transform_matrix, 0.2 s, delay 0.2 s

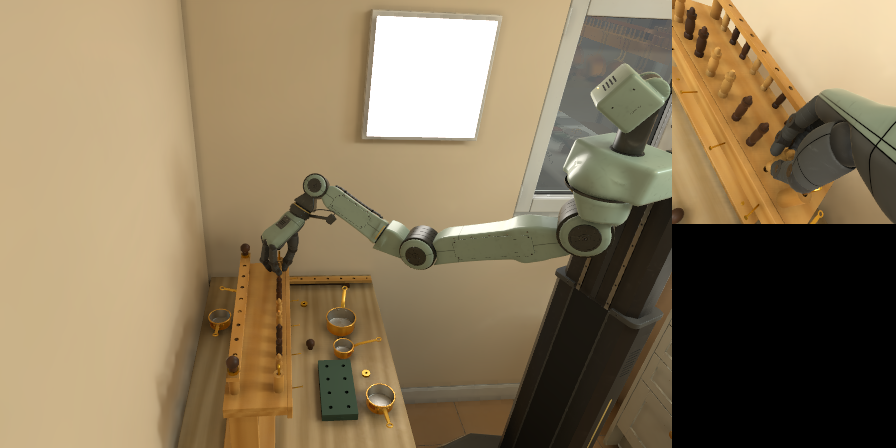R 637 -505 303, 4 1 -100, 99 16 4, 5, tips 19 45 148, 31 68 149, 7 69 149, -13 52 67. Base. Camera 1056 593 1147, -41 -76 -51, -89 45 5
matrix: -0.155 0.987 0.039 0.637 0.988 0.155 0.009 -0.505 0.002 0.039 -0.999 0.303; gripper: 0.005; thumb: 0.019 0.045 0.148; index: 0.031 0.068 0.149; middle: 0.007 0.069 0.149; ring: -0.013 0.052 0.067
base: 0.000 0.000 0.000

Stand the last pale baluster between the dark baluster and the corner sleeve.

matrix: -0.155 0.986 0.059 0.637 0.988 0.155 0.008 -0.506 -0.001 0.060 -0.998 0.286; gripper: 0.000; thumb: 0.020 0.056 0.144; index: 0.030 0.063 0.147; middle: 0.007 0.062 0.146
